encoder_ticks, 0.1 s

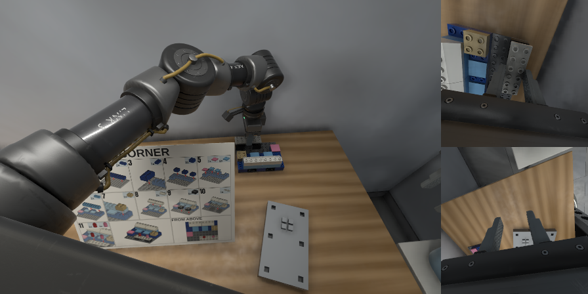R joints 126 53 -123 127 -75 15 57, 420 -359 242, 0 0 -100, -97 -22 0, 42. L joints 87 -9 -117 40 -69 18 71, 634 51 56, 0 0 -100, 95 32 0, 31. Torso joints 716. Base. Head 15 52. Camera 123 19 644, 60 16 -79, 26 -97 0
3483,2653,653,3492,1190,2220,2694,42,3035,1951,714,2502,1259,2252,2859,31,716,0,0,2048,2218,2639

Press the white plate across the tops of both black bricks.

3483,2654,653,3492,1190,2220,2693,42,3035,1951,715,2506,1260,2251,2859,0,716,0,0,2048,2218,2639
